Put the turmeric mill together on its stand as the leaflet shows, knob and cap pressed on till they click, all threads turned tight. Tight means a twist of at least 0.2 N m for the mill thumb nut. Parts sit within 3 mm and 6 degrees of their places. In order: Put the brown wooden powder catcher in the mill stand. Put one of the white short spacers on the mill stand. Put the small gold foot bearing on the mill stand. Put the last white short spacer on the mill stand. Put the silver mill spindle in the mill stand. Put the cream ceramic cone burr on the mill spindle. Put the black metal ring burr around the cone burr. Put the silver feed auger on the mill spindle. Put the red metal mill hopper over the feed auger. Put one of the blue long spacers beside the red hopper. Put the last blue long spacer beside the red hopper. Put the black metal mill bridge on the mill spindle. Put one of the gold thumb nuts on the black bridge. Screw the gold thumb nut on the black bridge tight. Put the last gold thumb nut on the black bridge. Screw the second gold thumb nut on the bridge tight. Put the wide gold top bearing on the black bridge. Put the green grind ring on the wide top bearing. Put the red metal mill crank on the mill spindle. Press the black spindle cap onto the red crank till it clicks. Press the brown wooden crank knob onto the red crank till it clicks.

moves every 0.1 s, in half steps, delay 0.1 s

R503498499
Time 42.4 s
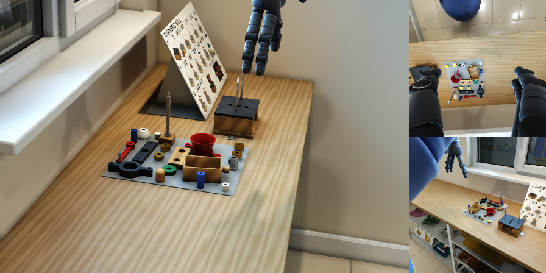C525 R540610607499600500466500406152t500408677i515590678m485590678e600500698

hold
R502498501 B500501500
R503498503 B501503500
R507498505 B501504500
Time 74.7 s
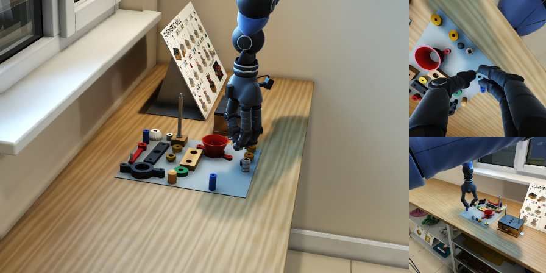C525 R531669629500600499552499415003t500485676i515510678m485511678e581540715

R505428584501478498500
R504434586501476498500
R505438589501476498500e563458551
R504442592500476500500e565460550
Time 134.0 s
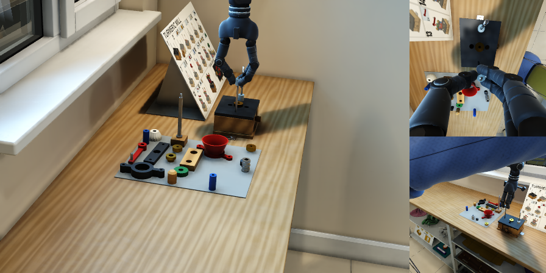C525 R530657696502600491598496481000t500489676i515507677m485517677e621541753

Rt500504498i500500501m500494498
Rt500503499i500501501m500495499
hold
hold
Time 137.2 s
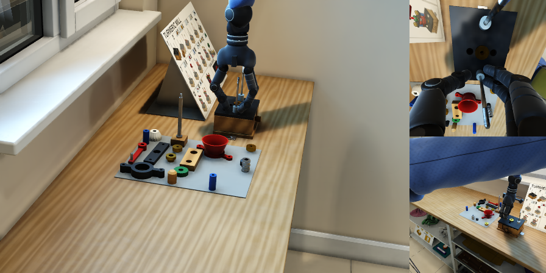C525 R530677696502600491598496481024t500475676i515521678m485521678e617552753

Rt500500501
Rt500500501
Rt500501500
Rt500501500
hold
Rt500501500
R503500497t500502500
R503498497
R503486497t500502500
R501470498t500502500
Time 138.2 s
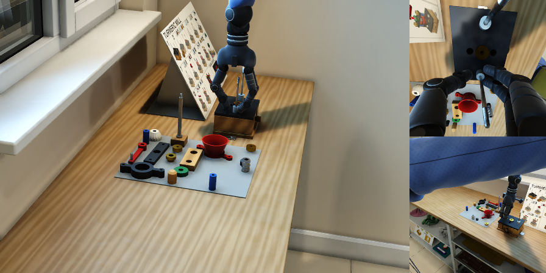C525 R530676696502600491598496481021t500478677i515521678m485521678e617552754

R501442498t500501500e507470498
R501420496e511458498
R498402489t500499500e512452496
R495400479500502500500t500497500i500502500m500502500e502454488
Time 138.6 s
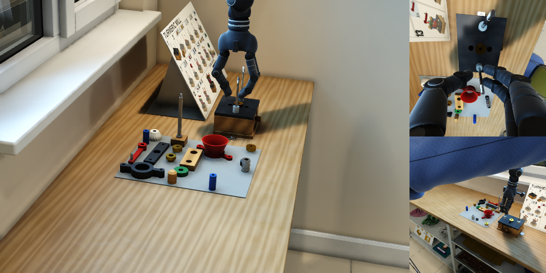C525 R530661695501600490598497481020t500478677i515521678m485521678e620543753

R488418460503514499500e486462480
R480442440505526498500e464456462
R465474424507532498500e441458444
R450494419506534500500e427480437
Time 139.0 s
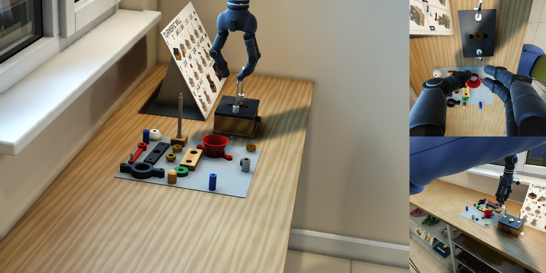C525 R525648684500600493594497465025t500476677i515523678m485523678e614533745

R431506430506534500500e420504437
R413506447506532500500e417514433
R403504462504528499500e420516430
R401504474504526501500e425518430
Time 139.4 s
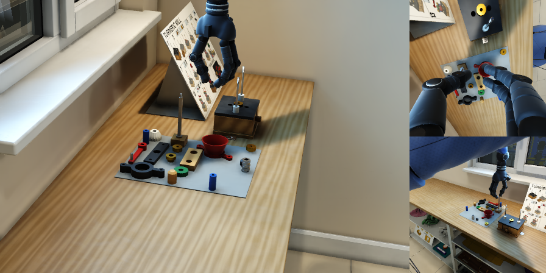C525 R508650672500600497583498444025t500476677i515523678m485523678e596533730

R409510481504522501500
R423516484506518502500
R453522490504512501500
R482524496
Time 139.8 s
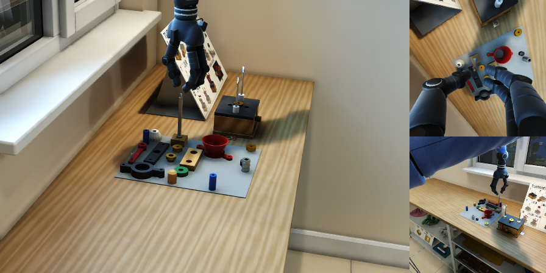C525 R491654669501600499574499433025t500476677i515523678m485523678e584538718

R500514500
R502502501
hold
hold
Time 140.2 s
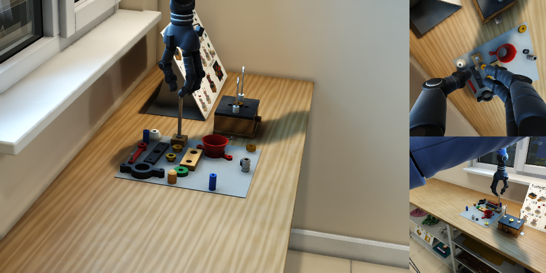C525 R491656669500600500574500433025t500476677i515523678m485523678e584539718

hold
hold
hold
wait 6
R501508498502502501500
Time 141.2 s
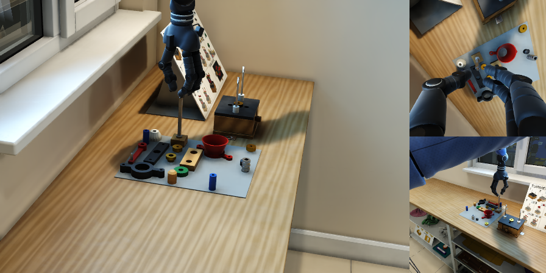C525 R491656669500600500574500433025t500476677i515523678m485523678e584539718

R501520498501506503500
R501532498
R500536500500504500500
R501532498
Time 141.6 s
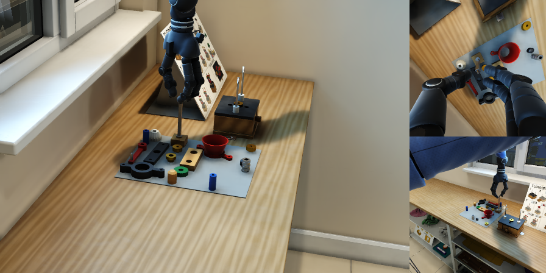C525 R490663670499600500572500430025t500476677i515523678m485523678e583544719

R503524497
R503512497
hold
R501496498
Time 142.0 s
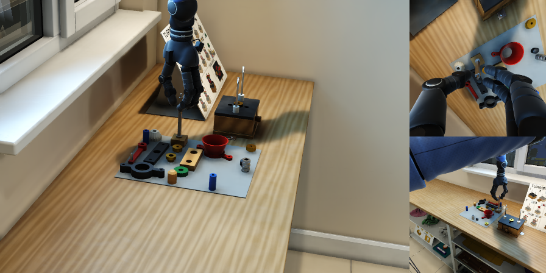C525 R490666670500600500571500430025t500476677i515523678m485523678e582546719

Rt500506500i500495500m500495500
hold
Ri500495500m500495500
Rt500506500i500495500m500495500
Rt500505500i500495500m500495500
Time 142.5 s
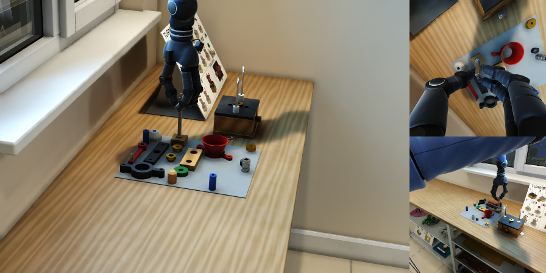C525 R490666670499600500571500430014t500481677i515518678m485518678e582546719

Rt500505500i500495500m500495500
Rt500505500i500495500m500495500
Rt500505500i500495500m500495500
Rt500505500i500495500m500495500
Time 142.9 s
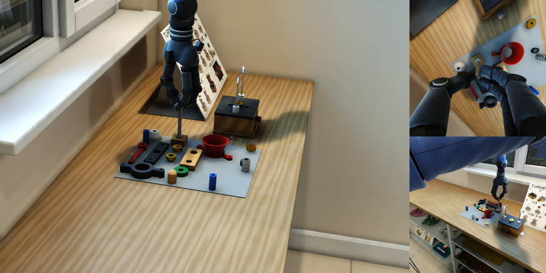C525 R490666670499600500571500430003t500487677i515513678m485512678e582546719

Rt500501500i500499500m500498500
Rt500506497i500495497m500497498
Rt500511494i500490495m500494496
Rt500515492i500487494m500491495
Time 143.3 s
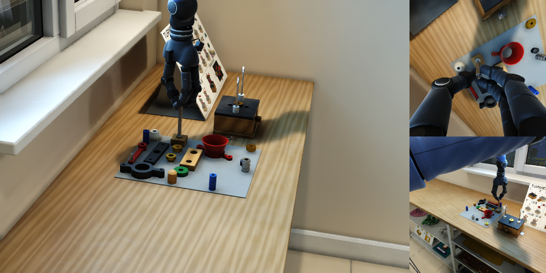C525 R490666670499600500571500430000t500489677i515513678m485508677e582546719

Rt500513494m500493497
hold
Ri500487495
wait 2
R501488498
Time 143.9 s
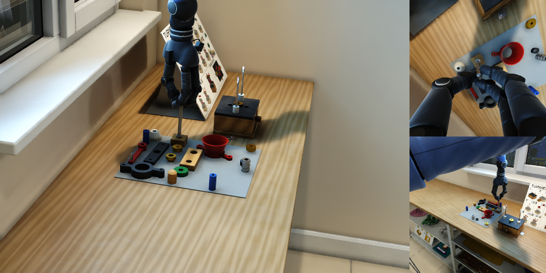C525 R490666670500600500571500430000t500491676i515513678m485504675e582546719

R501478498e501488496
R501468498
R505464498
R513456506
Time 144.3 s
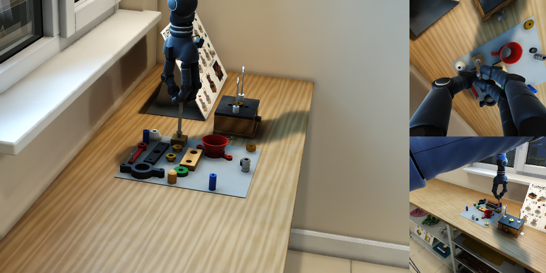C525 R490662670499600500571500430000t500491676i515513678m485504675e583542719

R523448519501498498500i500485494
R543442534e535450523
R560442548499498496500e549434530
R569442558499496496500e556444539
